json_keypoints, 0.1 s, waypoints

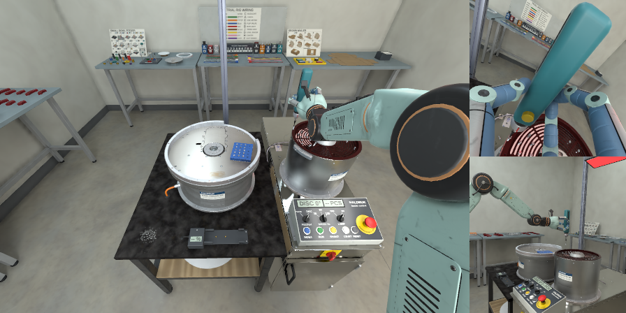R 726 -69 427, 99 -9 -11, -9 -100 0, 23, tips 0 -33 146, 8 11 141, -8 11 142. Base. Head -1 43. Camera 58 209 737, 74 -1 -68, -2 -100 0
{"arm": {"points": [607.2, -58.4, 439.4, 728.0, -47.2, 426.7, 724.2, -90.5, 426.6], "thumb": [0.0, -32.6, 146.2], "index": [7.8, 10.7, 141.4], "middle": [-7.9, 10.8, 141.6]}, "base": [0.0, 0.0, 0.000], "head": [-0.016, 0.743]}

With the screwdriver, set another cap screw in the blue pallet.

{"arm": {"points": [607.9, -10.0, 429.4, 728.0, -4.4, 416.7, 725.8, -33.3, 416.6], "thumb": [0.0, 6.0, 124.5], "index": [9.6, -13.5, 134.1], "middle": [-9.4, -14.1, 134.2]}, "base": [-0.1, 0.2, 0.000], "head": [-0.028, 0.731]}
